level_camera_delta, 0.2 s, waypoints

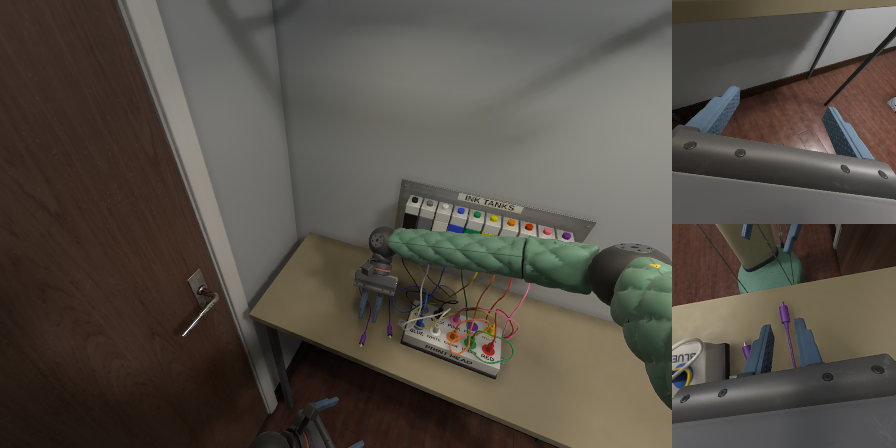R 87 762 501, -23 72 -66, -94 0 33, 26. L 21 859 272, 74 50 45, 52 0 -85, 100. Base. Camera 1672, 0 65 76, 100 0 0

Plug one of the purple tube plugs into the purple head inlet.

R490520475500500500500 L500501500500499500500 B500500500
